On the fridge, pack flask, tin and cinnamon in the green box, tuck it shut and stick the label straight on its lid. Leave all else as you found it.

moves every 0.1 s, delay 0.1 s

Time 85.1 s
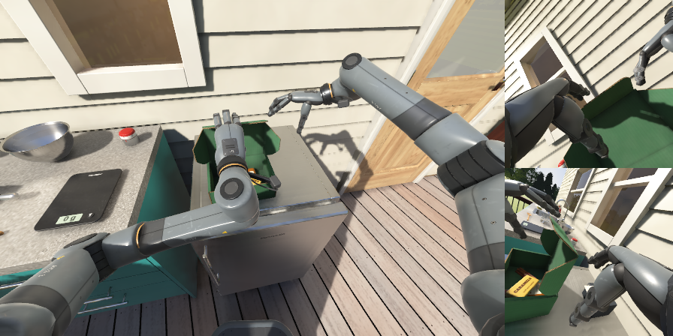C545 R534580388456590498417460538096t516487622i529605624m506607625r482607621e599553298 L489573354483553583511585448096t517513622i529395624m506393625r482393621e418600282 E499545

R476502497 L490488504487508501500
R469503495 L487486505485510500500
R469504494e496500502 L485487505485511500500
R471504493e496498503 L483488505485512500500
R475503493500500501500e497499502 L481490505486513500500
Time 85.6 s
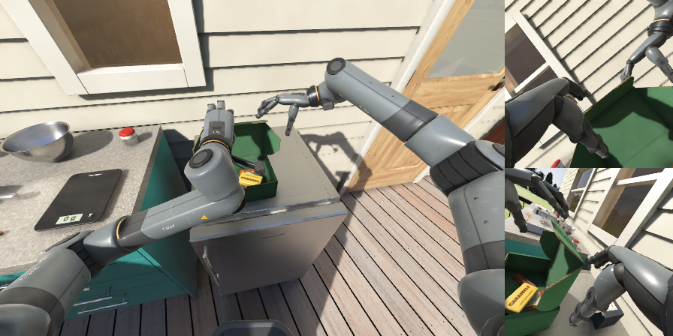C545 R521583386457590498416460538096t516487622i529604624m506607625r482607621e597554299 L484568356495572569500570428096t517513622i529398625m506393625r482393621e411596281 E499545

R485502495 L478493504487514500500
R495500498 L476495504488515499500
L474498505489516498500
L473500506490516498500
L472503509491516498500
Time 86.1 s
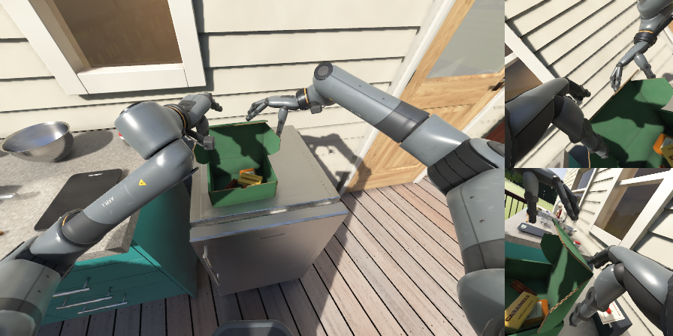C545 R515583384456590498417460538096t516487622i529604624m506607625r482607621e597554300 L473565358511585552481553418096t517513622i529398625m506393625r482393621e400592275 E499545

L474506512492517497500
L479510516493517496500
L485515519493518496500
L493521521494518496500
L501526521495518496500
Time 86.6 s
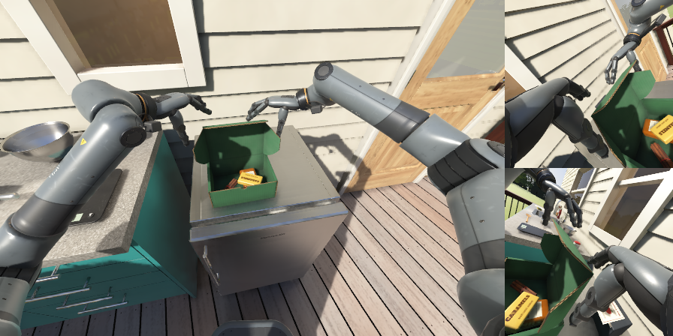C545 R515583384456590498417460538096t516487622i529604624m506607625r482607621e597554300 L462570365529590533457543421096t517513622i529398625m506393625r482393621e393587269 E499545

L508530520495517496500
L511528518496515497500
L508518511498509498500
L503507503
hold
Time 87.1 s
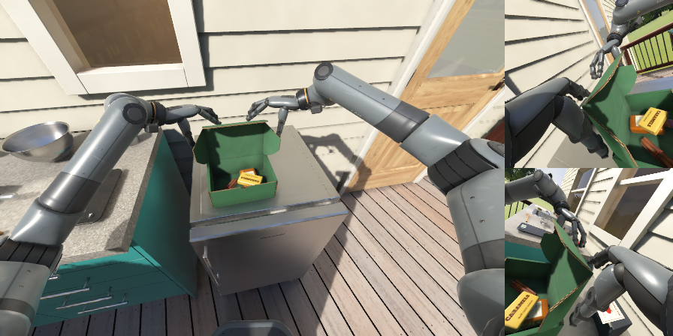C545 R515583384456590498417460538096t516487622i529604624m506607625r482607621e597554299 L465583373542590516439540432096t517513622i529398625m506393625r482393621e398588276 E499545

hold
hold
hold
R498501496500508501500 L504500498501493500500
R495502490501515503500t500501500i500501500 L507499494502486498500
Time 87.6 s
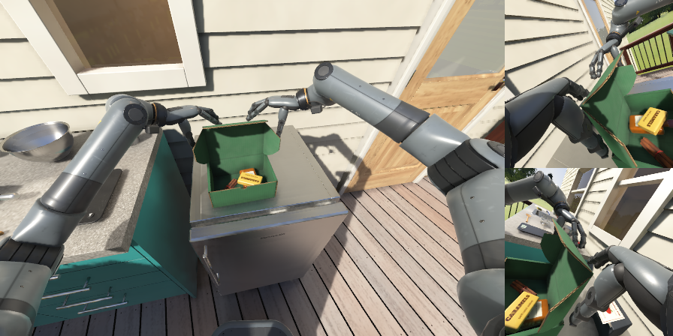C545 R515583384456590498417460538096t516487622i529604624m506607625r482607621e597554300 L465583373542590516439541432096t517513622i529398625m506393625r482393621e398588276 E499545

R494502485503516504500 L510498490504483497500
R494502485504515506500t500502501i500499500m500498500r500498500 L511498489506484496500t500499500i500497499m500502500r500502500
R494504487505515507500i500499500 L513501490507486495500t500496501i500499500m500501500
R494505487506513508500t501504502i500498501m500496500r500496500 L513504490509489495500t501491503i500503501m500503501r500503500
R495505482508504509500 L510506487511495496500t501497501i500499500m500503500
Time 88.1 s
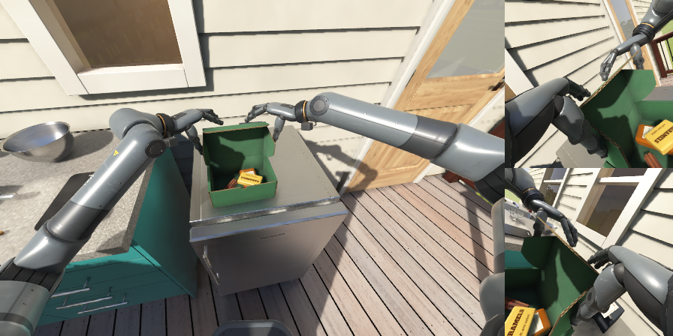C545 R512584379450585516434451557096t516488622i529604624m506606625r482605621e608548290 L469583370540585534462549422096t516512622i529398625m506394625r482395621e399597268 E499545

R498506479511497509500t501504501i500496501 L507507483513501497500t501496501i500502500r500502500
R502508481512495508500r500495500 L505508481514505499500t501499500m500504499r500503500
R504508483512494507500t501506501i500496501m500499500r500495500 L504509482514507500500t501493502i500501500m500499500r500505500
R506510484512493506500t501506502i500497501 L503511483513507500500t501491502m500499500
R505510484512493505500t500507502i500495500m500496500r500496500 L503512483513506500500t501489501i500502500m500500501r500504500
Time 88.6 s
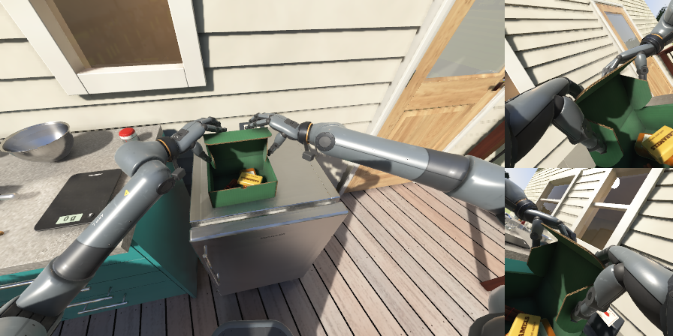C545 R511587370438573530441432544093t516492623i528600625m506603625r483599621e615561281 L473586362544573552463568436091t516507623i528401626m506398624r483400621e400606253 E499545

R505511485512494504500i500495500 L502513483512506501500t500491501i500503500m500502500
R505512485512494504500r500497500 L502514484512507502500t500493500i500504500
R505513486512494504500t501504501r500498500 L502515485512507502500t500494501i500504500m500502500
R504512487512495503500i500499500m500499500 L501515486511506502500t500493501i500504500m500502500r500501500
R503507492507497502500r500499500 L500510491507504502500t500492500m500503500
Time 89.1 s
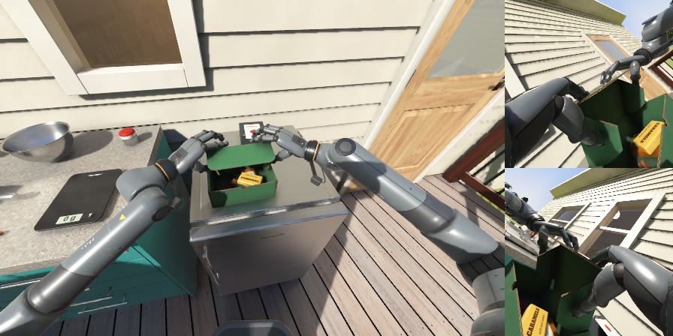C545 R513593361429560537443420521083t516498625i528595625m506599625r483594621e612590269 L475591354550560563456580459078t516498625i528406627m506399625r483403621e394603241 E499545

R501502497502498501500 Lt501492500i500502499
L500502500t501492500i501502499m500502500
Rt500502500m500499500r500499500 Lt500492500i500502499m500503500r500502500
R500500500 L500500500t500495500i501500498m500502500
Rt500503500 Lt500501500i501497498r500503500
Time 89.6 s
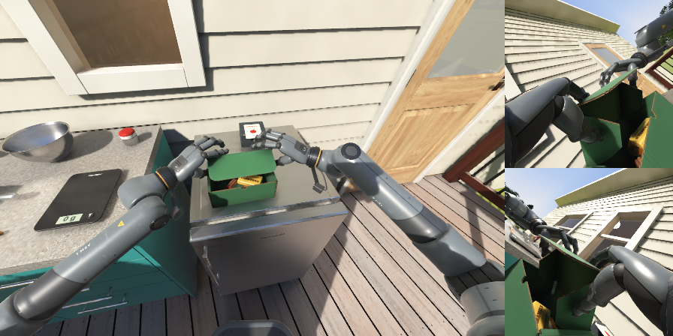C545 R514595359427557538444418513081t517499625i528594625m506598625r483593621e610596265 L475594351551557564453581465066t516490625i527411628m506403625r483405621e391599239 E499545

Ri500499500r500499500 L500500500t500505499i501496497m500499500
R499499499t501496499i500504500r500504500 Lr500503500
Rt501494498i500504499r500505500 L500501499t500504499i501498499
R499500499t501494498 Li501500500m500501500r500503500
hold
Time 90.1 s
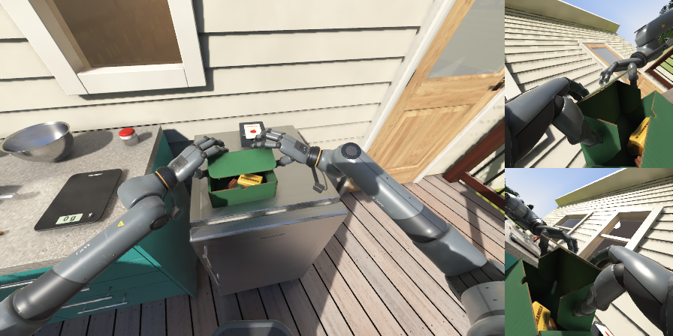C545 R514595359427557538444418513084t516497624i528597625m506598625r483596621e610595265 L475594351551557564453581465074t515495624i528406625m506403625r483408621e391599239 E499545

hold
Lt501500500
hold
Rt501501500 Lt501500500
Rt501502501 L497498502497503503500t500499500i500501500
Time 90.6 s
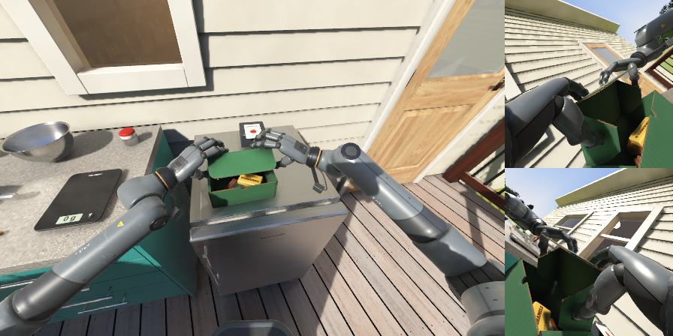C545 R514595359427557538444418513088t516494623i528598624m506598625r483598621e610595265 L475594351551557564453581465075t515497624i528406625m506404625r484410621e391599239 E499545

L493495505493505508500t499500500i500499500
Rt501502501 L490493507492506511500t500501500i500499500m500498500r500498500
Rt501502501 L490493507492505511500t500502500i500498500m500497500r500497500
Ri500499501 L491493507494498506500t500503500i500497500m500496500r500496500
L492492508497489501500t500508500i501494500m500494500r499491500
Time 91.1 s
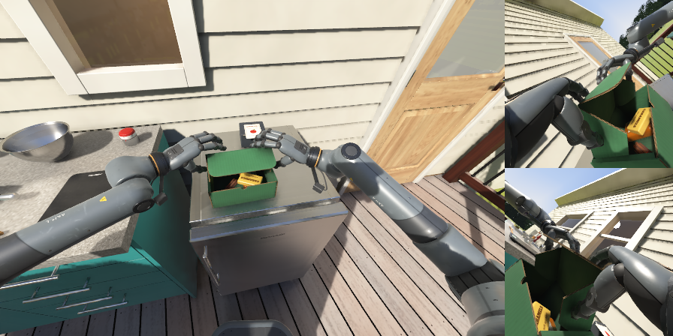C545 R514595359427557538444418514086t517495624i528598624m506598625r483598621e610595265 L471591354546571553439568460079t515498624i528404625m506402625r483408621e380576249 E499545

Rt501502500i500498501 L491492509498484499500t501513499i501491499m500492500r499486500
L489490510499482499500t502502500i500499500m500502500r500503500
Ri500497500 L491487510498482499500t502488500i499512500m500511500r501511500
Rt500501500 L494485510497483499500t501486500r501511499
L496481509496484499500t500489500i499510500m500511500r501509500
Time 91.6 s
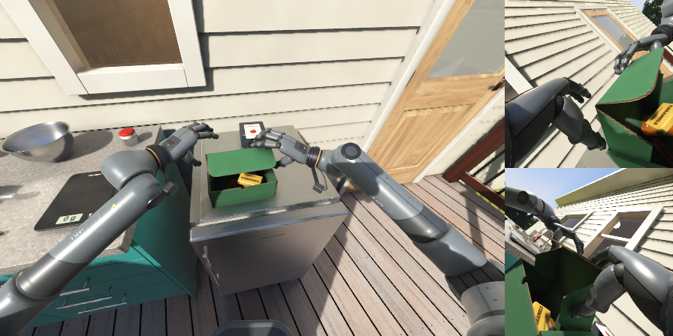C545 R514595359427557538444418514085t517496624i528598625m506598625r483598621e610595265 L466586359530574561455567441078t517499624i528406625m506404625r483408621e392599247 E499545

L498479509495483499500t500496500i500504500m500510500r500505500
L504477506495484500500t500496500i500504500m500505500r500505500
L511476503494485500500i500504500m500504500
L518478496492485500500i500504500
L522482490491486500500t500495500i500502500m500503499
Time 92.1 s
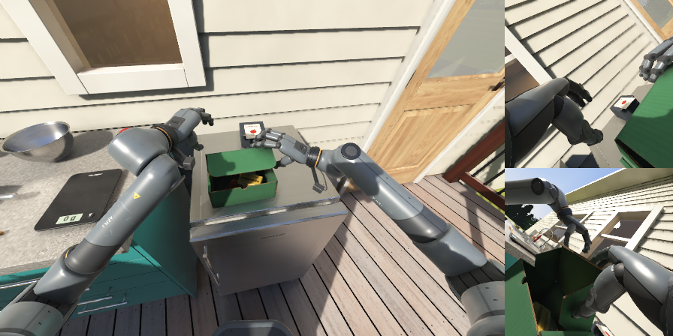C545 R514595359427557538444418514085t517496623i528597625m506598625r483598621e610595265 L467575362513580559476560424060t517491624i527414625m506414625r484415621e404606261 E499545

Ri500498501 L524490482490487500500t500499500m500501500
L524499476489487500500
Rt500502501i500497501 L522506473489488499500t500502500
L518510474490490500500
L510508483493494500500
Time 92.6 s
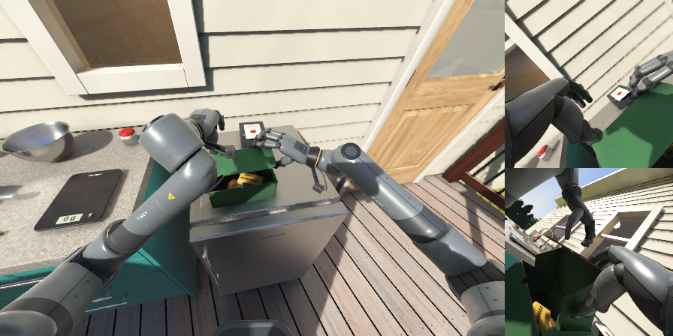C545 R514595359427557538444418514086t517496624i528598625m506598625r483598621e610595265 L479573350502589545497545411058t517490624i527416625m506416625r484415621e417604278 E499545

Rt500502500 L503504494
hold
hold
Ri500497500
hold
Rt500501500 L500503500t500498500i500501500m500501500r500501500
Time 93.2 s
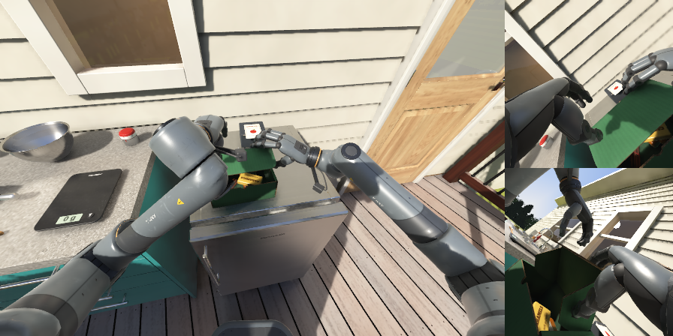C545 R514595359427557538444418514084t517496624i528597625m506598625r483598621e610595265 L481575347500591541500541409058t517490624i527416625m506416625r484416621e421604279 E499545

L500511499498500500500t500494500i500503500m500502500
L500518499497500500500t500499500i500500499m500501500r500502500
L500519499497500500500t500495500i500503500m500502500
L499518500497501501500t500501500m500502500
Rt500501500i500499500 L499518501497501501500t500498500r500502500
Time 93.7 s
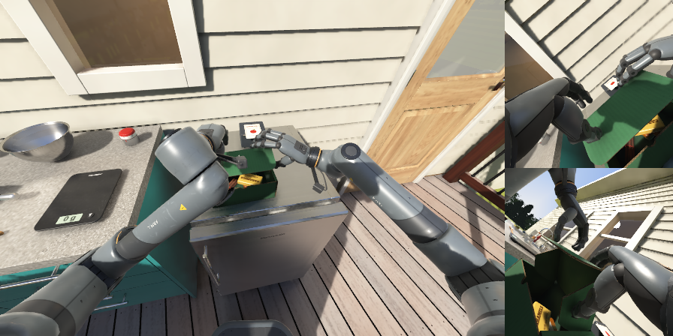C545 R514595359427557538444418514084t517496623i528596625m506598625r483598621e610595265 L481582347500593538500538407051t517486624i527418625m506418625r484417621e420606276 E499545

L499518502498500500500t500501500m500502500r500502500
L499517503t500501500r500502500
Ri500501500 L499516503t500502500
Ri500502500 L499515503
R500498502500499497500t500497500i501506500m500504500r500504500 L499514503502500500500
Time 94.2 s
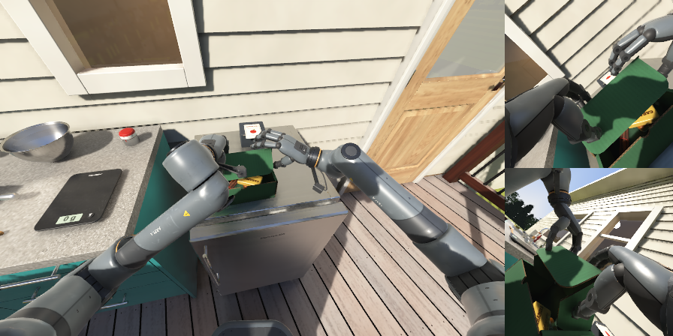C545 R514595359427557538444418513085t517496623i528596625m506598625r483598621e610595266 L480591348500594535499535406050t517487624i527419625m506420625r484419621e418609272 E499545

R503496507499496491500t500496500m500505500r500505500 L499514502504500500500
R506493511498494486500m500504500r500503500 L499514500506500500500t499501500m500499499e489503485
R507493512497494484500t501493498i501505499m500506500r499506500 L500515497507500500500e488503482
R512490513496498486500t501495499m500505500 L500514496509500500500m500499500r500499500
R521483516494506492500 L501514495509500500500
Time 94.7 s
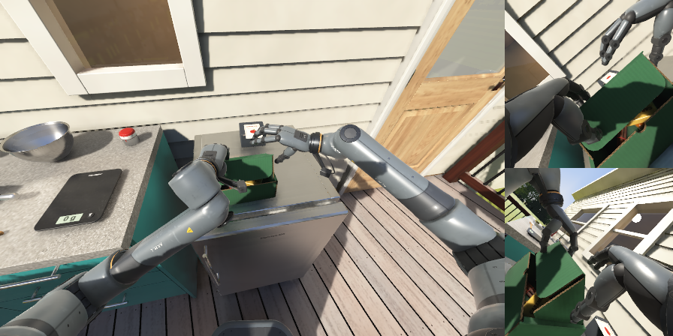C545 R517593363437572531428432511096t517489622i529604624m506604625r482605621e612585273 L480598348500590544499544410053t517489623i527419625m506419624r484419621e414611265 E499545

R524479518492512497500 L501514494509500500500i500499499m500499500
R520480519491515499500 L501514494508500500500r500499500
R515484521491516498500t500506502i500496502m500495500r500495500 L500511494504501500500t500502500i500498500m500498500r500498500
R513485523491516497500t500511502i499490501m500490500r501490500 L499505493498503500500m500498500r500498500
R514486522491516497500t500514502i499489501m500488500r501489500e504466506 L499500491494504500500t500503500i500498500m500497500r500496500
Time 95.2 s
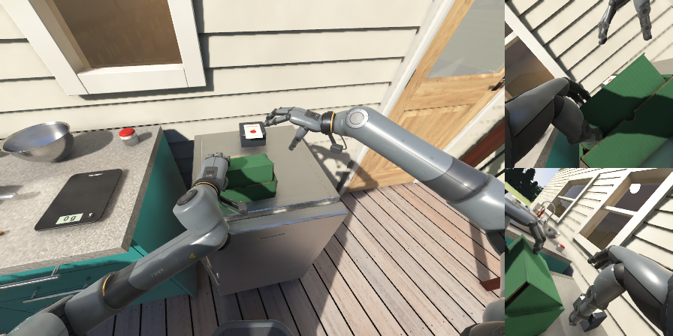C545 R528583374450580532429440538096t517489623i529604624m506604625r482604621e617570276 L480603345500584554499554416057t517490623i527415624m506417625r484418621e410613255 E499545

R515487520492516496500t500513500i499489500m500488500r501489500e503470504 L500498490493504500500m500498500r500497500
R515489518492517496500t499510500i499490500m500488500r501489500 L499498490492505501500t500503500i500499500m500496500r500497500
R514493516492517496500t499509500i499489500m500488500r501489500 L498499491491507501500t500501500
R512498514493517496500t500512500i499489500m500488500r501489500 L496501493490509502500t500502500i500500501r500497500
R509501511495518496500t500511500i499489500m500489500r501489500 L494503495489512503500r500498500
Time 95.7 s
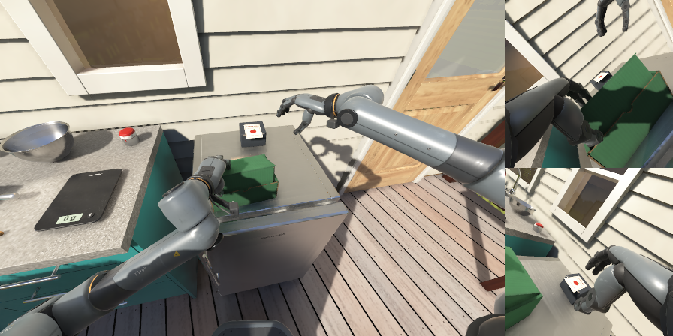C545 R538578384467589532444454569057t517510624i527583625m506583625r484584621e618556279 L480603339505592539487539409066t516493623i528409624m506412625r484413621e406610255 E499545

R507505507497518496500t500508500i500496500m500495500r500495500 L493504496489514503500t500503500m500499500r500497500
R505510504499518496500t500502500i500495500m500496500r500495500 L493504496489514502500
R504513502500519497500t500502500 L493505496489514503500m500499500r500498500
R502515501502519497500t500504499i500495499m500497499 L494506497489515503500m500499500
R502514500502516498500t500501500i500499500m500499500 L494507498490515504500i500504500
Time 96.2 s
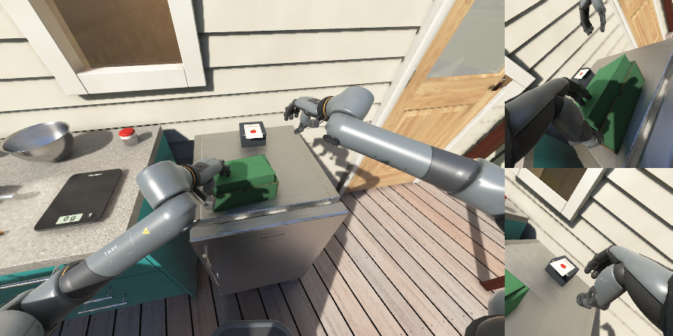C545 R541583387485591538467459585041t517518624i526575625m506575625r485576621e616563281 L476606337507598519461520410070t516496623i528408625m506410624r484410621e399603257 E499545

L494508499491515504500i500505500
R500501500t500499500i500501500 L493508499492516504500
R500500500 L493509500493516504500
L495507500494513503500
L497504500497507502500i500499500
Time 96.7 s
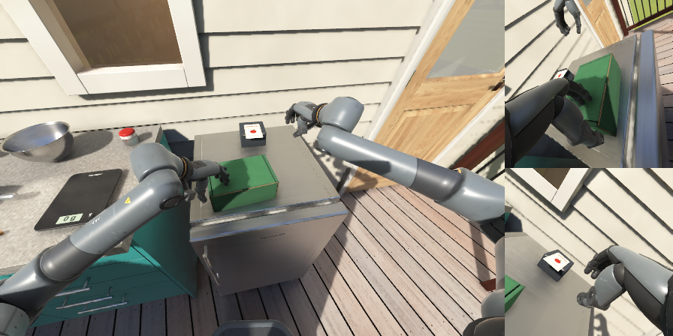C545 R541585387488591540473458587040t517518624i526575625m506575625r485576621e615566281 L473610336503600504436505423069t516496623i527413625m506409624r484410621e395597260 E499545

Li500498500
hold
Lm500502500
R492503504500503500500 L500497500i500499500
R477509511498509501500 L499487501m500503501
R464515517499513502500 L494480508498501502500t500495500i500505500m500505500r500505500
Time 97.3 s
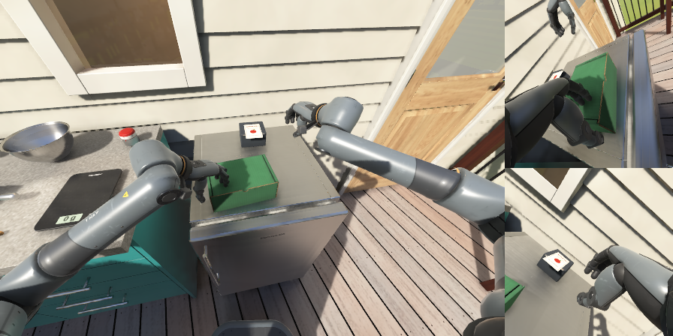C545 R540586387489591541475458587040t517518624i526575625m506575625r485576621e614567282 L472609336502600503435504424069t516496623i527411625m506410624r484410621e394596260 E499545

R461518519503513503500 L484481520494506506500i499510500m500509500r501511500
R463521519507511505500 L476483530491509508500t500490500i499511500m500512500r501512500
R467524521510507507500 L473482534489511509500t500488500i499511500m500512500r501512500
R471525522510501508500e472525505 L479485527491509508500t500489500i499512500m500512500r501512500
R473525523508494509500e476519503 L490492514496505504500t500490500i500505500m500505500r500505500
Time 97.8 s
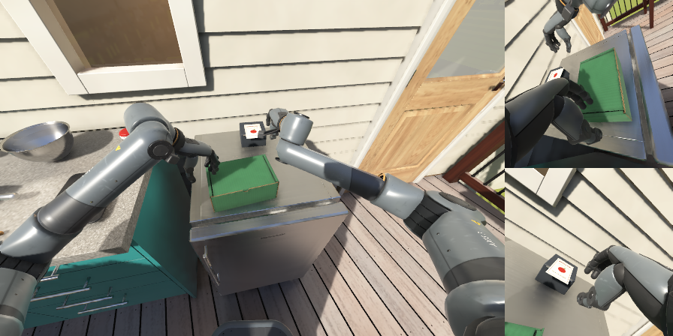C545 R522596398490587549496451587040t517518624i526575625m506575625r485576621e594582293 L463600346491599491427487433048t516487624i526422625m506423625r485423621e396586274 E499545

R476523523505491508500e478513504 L497498503t500492500i499506500m500505500r500505500
R481518521502490506500e481505506 Lt501494499i500505499m500503499
R487511516500492503500 Lt500501500i500502500m500502500r500502500
R495505508500496502500 Lt500499500i500502500r500501500
R499501502 Lt501487497i499508498m500504499
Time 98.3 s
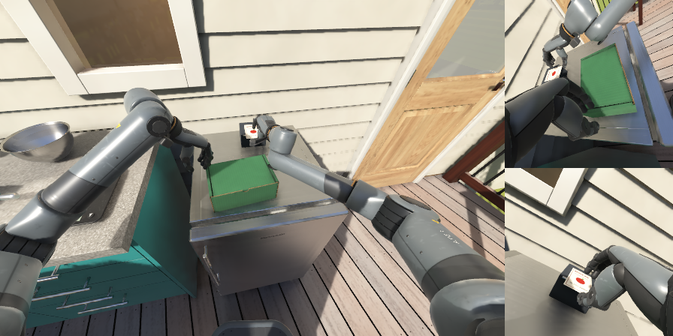C545 R509606409474581552490444582040t517518624i526575625m506575625r485576621e583587296 L460598350487598488424483437027t517475623i525432624m506431624r485431621e397583278 E499545

Lt500499500i500501500m500501500
R501499500 Lt500501500i500498500
hold
R500501501t500501500i500499500m500499500r500498500 Lt500502501
R499508504
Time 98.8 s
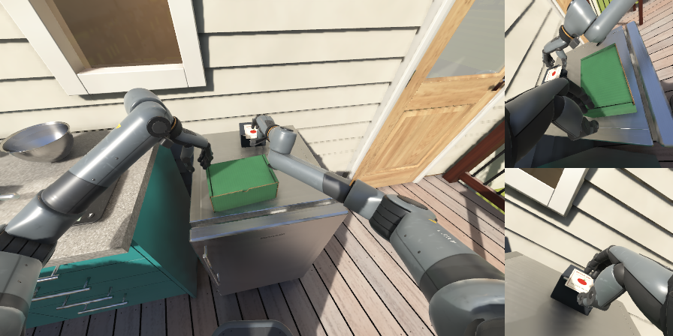C545 R509607410473581552490444582040t517518624i526575625m506575625r485576621e582587296 L460598350487598488424483437025t517474623i525432624m506432624r485431621e397583278 E499545

R498516508t500502500i500498500m500498500r500497500
R497518511500499499500t500503500
R497516512t500502500m500498500r500498500 L500500500
R497509513t500502500m500499500
R498503513t500505499i500497500m500498500
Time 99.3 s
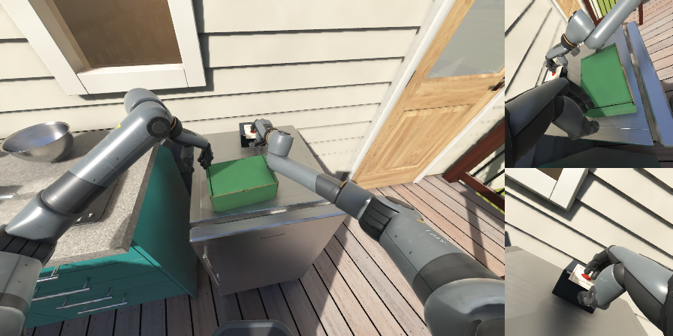C545 R508614414473581552489444582036t517521624i526573625m506573625r485573621e577589297 L460598350487598488424483437026t517474624i525432624m506432624r485431621e397583278 E499545

R499499509t500501500i500500501m500499500
Rt500504500i500498500m500498500r500495500
R500499499t500500501i500498500m500498500r500498500
R501499497t500504500i499493500m500495500r501494500
R501498497t500504500m500495500r501494500
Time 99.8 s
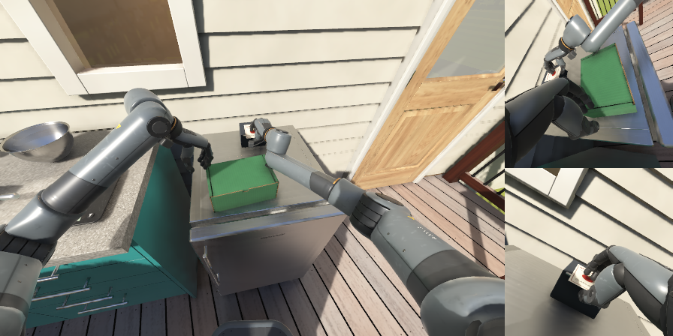C545 R507614418473581552489444582030t517525624i526571625m506570625r485569621e573588299 L460598350487598488424483437026t517474624i525432624m506432624r485431621e397583278 E499545

R500497498t500505500i499494500m500495500
R501497498t500504500i499493500m500495500r501494500
R501497497t500504500i499493500m500495500r501494500
R501498497t500505500i499493500m500495500r501494500
R500497498t500505500i499493500m500495500r501494499
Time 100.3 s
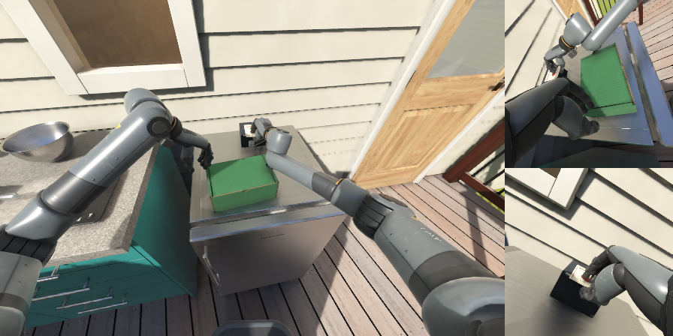C545 R508613417473581552489444582015t517530624i525561625m506562625r486560622e575588298 L460598350487598488424483437026t517474624i525432624m506432624r485431621e397583278 E499545

R500497498t500505500i499493500m500495500r501494499
R500498498t500505500m500495500r500499499
R500499498t500501500i500496499m500494500
Rt500503499i500496499m500499499r500499500
Rt501507498i500495498m500498498r500500501
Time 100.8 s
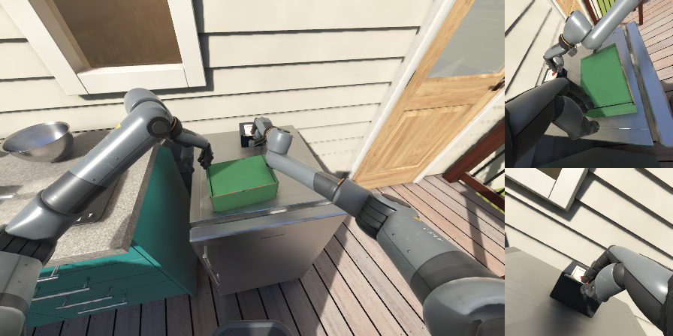C545 R508612416473581552489444582004t517535624i524553626m506557626r487556621e576588298 L460598350487598488424483437026t517474624i525432624m506432624r485431621e397583278 E499545

Rt501511497i499494498m500497498r500499500
Rt501512496i499493497m500496498r500498499
Rr500497499
R500500500r500498499
R499493501499500501500t501509497i499492497 L500496501500501501500
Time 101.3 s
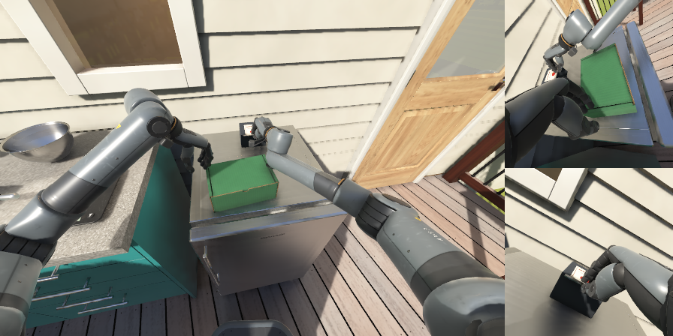C545 R508612416473581552489444582001t517537623i524552625m506557625r487556621e576588298 L460598350487598488424483437026t517474624i525432624m506432624r485431621e397583278 E499545

R499484502r500498499e505487506 L500492501501501501500
R499475503 L500493501
R499470503
R499468504506500501500t502507498 L500499499
R499467505513500502500
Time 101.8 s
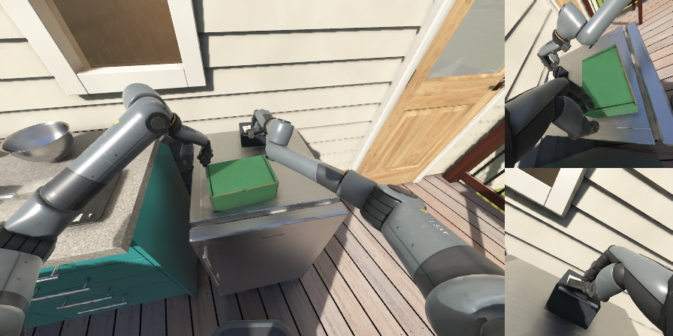C545 R508603417472581552490444582000t516539623i524551625m506554624r487554620e578582301 L460595351486598489424483437026t517474624i525432624m506432624r485431621e397582279 E499545

R499472500516500502500
R499475493516500502500
R497484476513499502500e507524483
R495493460509498502500e518523478
R494498451506497502500
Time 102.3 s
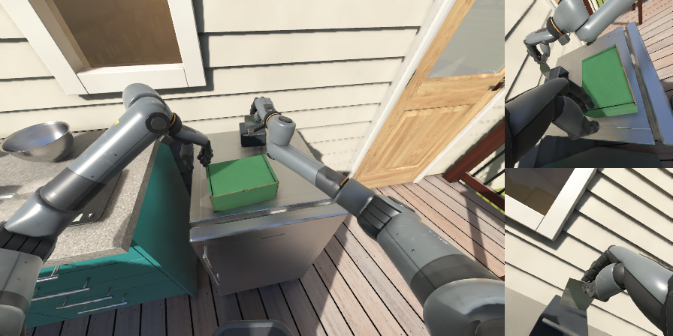C545 R506588414470565569491426566000t516539623i524551625m506554624r487554620e578590296 L460595350486598489424483437026t517474624i525432624m506432624r485431621e397582279 E499545

R493500447505497501500
R493501447505497501500
R492501447505497501500e515521471
R492501446506497501500e514519471
R492501446506496501500e512518469
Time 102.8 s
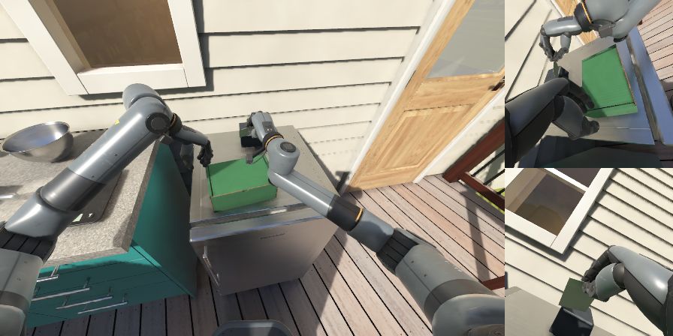C545 R502587387465557574490419558000t516539623i524551625m506554624r487554620e587602282 L460595350486598489424483437026t517474624i525432624m506432624r485431621e397582279 E499545

R493501447505496501500e510517468
R492501446505497501500e509516468
R492501447505497501500e507514468
R493501449505497502500e506513468
R495501466503498501500
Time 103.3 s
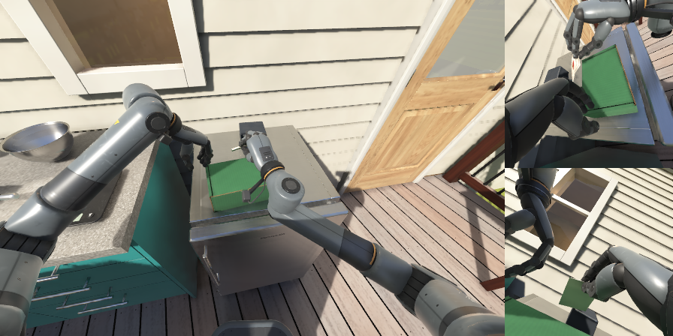C545 R497587359459549577488414549000t516539623i524551625m506554624r487554620e593610265 L460595350486598489424483437026t517474624i525432624m506432624r485431621e397582279 E499545

hold
hold
R500501501500499500500
hold
hold
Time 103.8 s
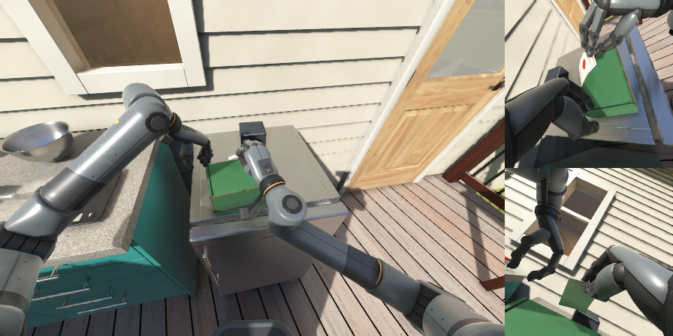C545 R496587350457547577487412546000t516539623i524551625m506554624r487554620e594612260 L460595350486598489424483437026t517474624i525432624m506432624r485431621e397582279 E499545

hold
hold
R501505498499502507500
R502510496498504512500
R501514495498504511500
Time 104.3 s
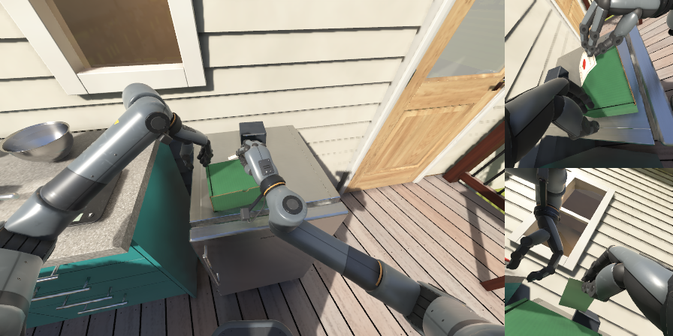C545 R496588350456545577491412547000t516539623i524551625m506554624r487554620e592614258 L460595350486598489424482437026t517474624i525432624m506432624r485431621e397582279 E499545

R501516495498502508500
R501517495499501504500e499503488
R502517494e504500491 L503500501
R502516493e505499492 L515500506
R502516492e505499491 L529500511
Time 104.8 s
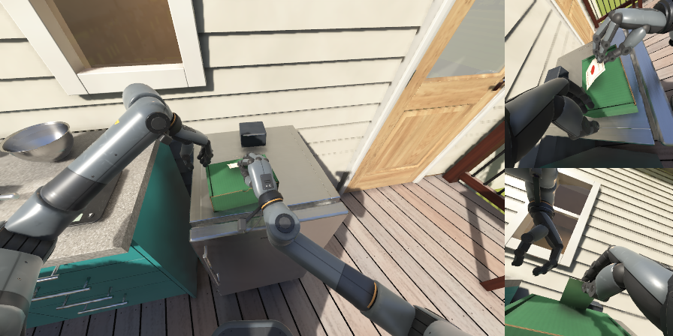C545 R496596347454542578504413549000t516539623i524551625m506554624r487554620e589618249 L461595350486598489424483437026t517474624i525432624m506432624r485431621e397582279 E499545

R502516493e505499493 L536500514
R502516493 L537501514500499500500
R502515494 L535501513
R501512496 L532502512
R500508498 L530503510
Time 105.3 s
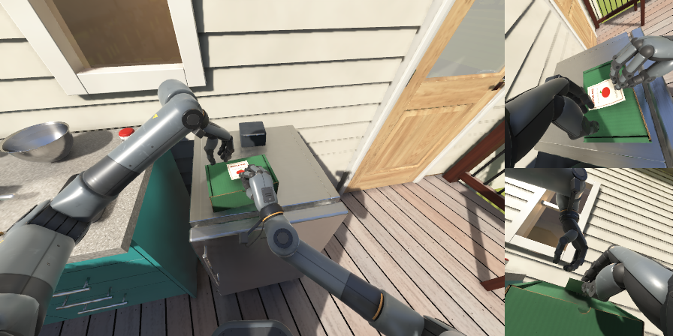C545 R497605343454542578504413549000t516539623i524551625m506554624r487554620e592617245 L478596357486598488425482437026t517474624i525432624m506432624r485431621e409581290 E499545

L526504508
L515503504
hold
hold
hold
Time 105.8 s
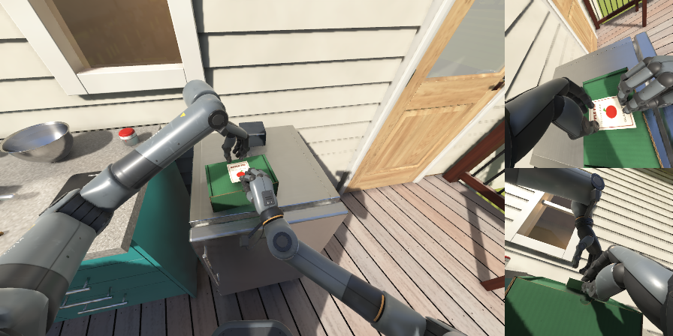C545 R497607343454542578504413549000t517539623i524551625m506554624r487554620e592617245 L489597361486598488425482437026t517474624i525432624m506432624r485431621e416580296 E499545

hold
hold
hold
R499499500
hold
